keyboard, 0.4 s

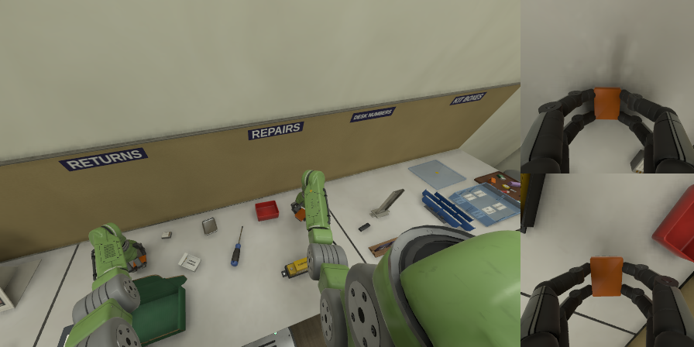R 214 769 479, 0 100 1, -72 -1 70, 39, tips 19 -28 146, 18 27 145, -18 26 145, -18 -29 146. L -559 857 283, 0 100 0, -48 0 88, 31, tips 18 23 145, 18 -24 145, -18 -24 145, -18 23 145. Base. Camera 870, 0 71 71, 100 0 0

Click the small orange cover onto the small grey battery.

R> a1 x15 L> d2 r48 w1 x15 index 0 -1 1 middle 0 -1 1 ring 0 2 2
